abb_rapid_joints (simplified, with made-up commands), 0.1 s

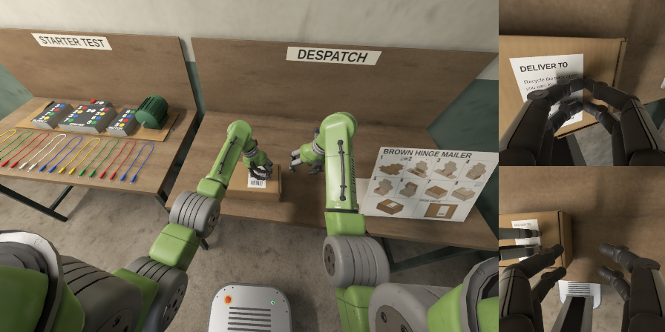R joints 1 -21 96 39 52 -126 139, 545 -176 997, 24 13 -96, -4 -99 -14, 47, tips 18 -31 146, 18 32 147, -18 31 147, -18 -31 147. L joints -15 14 57 25 60 -112 141, 573 -39 895, -4 -40 -92, -4 -92 40, 0, tips 18 9 146, 18 -3 144, -18 -5 145, -18 9 145. Torso joints 725. Base. Camera 106 3 1564, 61 3 -79, 5 -100 0
T_ROB_R: MoveAbsJ [1.3,-20.6,96.0,39.1,52.0,-125.7,138.6], v10, fine, tool0;
T_ROB_R: g_MoveTo 46.9;
T_ROB_R: Set_thumb [18.5,-31.3,146.4];
T_ROB_R: Set_index [18.4,31.6,146.6];
T_ROB_R: Set_middle [-18.4,31.5,146.7];
T_ROB_R: Set_ring [-18.4,-31.2,146.7];
T_ROB_L: MoveAbsJ [-15.2,14.3,56.9,25.0,59.7,-111.9,140.7], v10, fine, tool0;
T_ROB_L: g_MoveTo 0.0;
T_ROB_L: Set_thumb [18.2,8.8,146.2];
T_ROB_L: Set_index [18.4,-3.4,143.7];
T_ROB_L: Set_middle [-18.4,-4.7,144.5];
T_ROB_L: Set_ring [-18.4,9.2,144.9];
Set_torso [725.1];
Set_base [0.0,0.0,0.0];

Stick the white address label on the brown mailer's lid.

T_ROB_R: MoveAbsJ [1.3,-20.7,96.5,38.7,52.1,-125.8,138.6], v20, fine, tool0;
T_ROB_R: g_MoveTo 47.0;
T_ROB_R: Set_thumb [18.5,-31.8,146.3];
T_ROB_R: Set_index [18.4,32.2,146.7];
T_ROB_R: Set_middle [-18.4,31.9,146.7];
T_ROB_R: Set_ring [-18.4,-30.9,146.7];
T_ROB_L: MoveAbsJ [-13.6,20.6,51.2,22.8,59.2,-110.7,138.1], v300, fine, tool0;
T_ROB_L: Set_thumb [18.2,5.0,145.1];
T_ROB_L: Set_index [18.4,-4.8,144.8];
T_ROB_L: Set_middle [-18.4,-3.3,144.6];
T_ROB_L: Set_ring [-18.4,7.5,144.2];
Set_torso [724.2];
Set_base [0.1,0.0,0.0];
